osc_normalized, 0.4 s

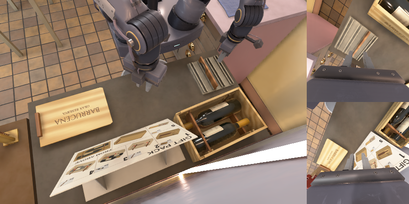R 456 -211 1123, -1 -4 -100, 75 66 -3, 22. L 357 199 980, -1 0 -100, 49 -87 -1, 32. Base. Camera 721 -296 1625, -36 17 -92, 34 94 4

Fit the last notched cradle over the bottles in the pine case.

[-0.173, -0.203, 0.170, 0.058, -0.031, -0.285, 0.60, -0.083, -0.070, -0.274, -0.003, -0.005, -0.433, 0.41, 0.000, 0.000, 0.000]
